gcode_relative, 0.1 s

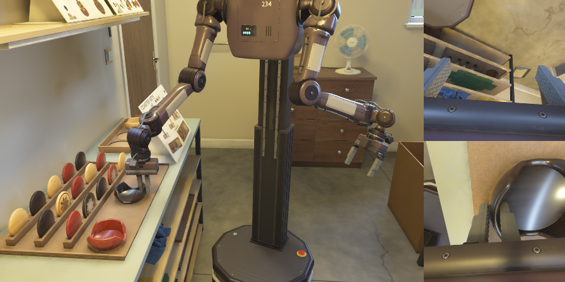R 553 -261 38, 0 1 -100, 45 -89 -1, 13. L 87 412 69, 35 -29 -89, 64 77 0, 110. Base. Camera 1469 525 696, -82 -45 -37, -47 88 -2

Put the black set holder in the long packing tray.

T1 G91 G1 X0.0 Y-0.1 Z8.0 A0.0 B0.0 C0.0 S0.0
